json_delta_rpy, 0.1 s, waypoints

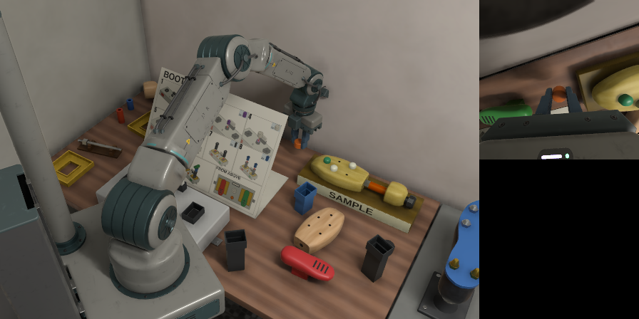R 638 283 75, 0 0 -100, 26 -97 0, 26. Base. Camera -78 -620 1059, 36 64 -68, 87 -49 1

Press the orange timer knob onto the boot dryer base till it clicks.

{"arm": {"position": {"x": -6.9, "y": 3.7, "z": 51.8}, "rotation": {"roll": -0.2, "pitch": 0.1, "yaw": -1.4}, "grip": 0.15}, "base": {"forward": 0.4, "left": 0.0, "turn_left": 0.0}}
